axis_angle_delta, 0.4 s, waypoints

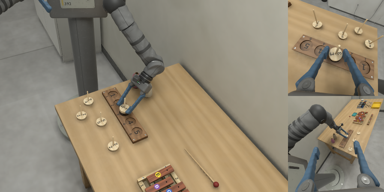R 344 -62 462, 39 73 -56, 86 -51 -6, 124. L 633 214 60, 41 -59 -69, -82 -57 0, 49. Camera 1567 123 1165, -67 13 -74, 12 99 6

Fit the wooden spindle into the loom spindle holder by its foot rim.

right position: 0.0 0.0 0.0; rotation: -0.61 0.68 0.41 0.1
left position: 0.0 0.1 -0.9; rotation: 0.25 0.17 0.95 0.9; gripper: 4.7
